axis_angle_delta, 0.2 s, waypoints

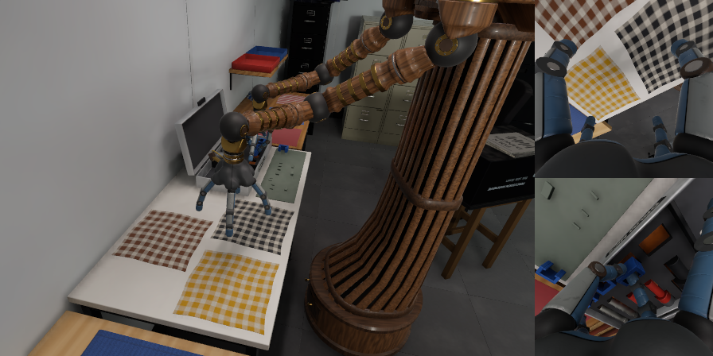R 619 -245 899, 0 0 -100, 98 -19 0, 5, tips 0 -6 177, 146 0 158, 0 18 183, -146 0 158. L 670 385 1000, 0 0 -100, 0 -100 0, 195, tips 0 110 179, 110 0 179, 0 -110 179, -110 0 179. Base. Camera 577 1213 1640, -1 -85 -53, -100 -3 6

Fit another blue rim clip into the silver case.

right position: -0.1 0.0 0.0; rotation: -0.20 -0.88 0.43 1.2; gripper: 0.0; thumb: 0.0 0.5 -0.3; index: 0.0 0.0 0.0; middle: 0.0 -1.0 -0.4; ring: 0.0 0.0 0.0
left position: 0.0 0.0 0.0; rotation: -0.63 -0.77 0.01 0.1
base: 0.0 0.0 0.0
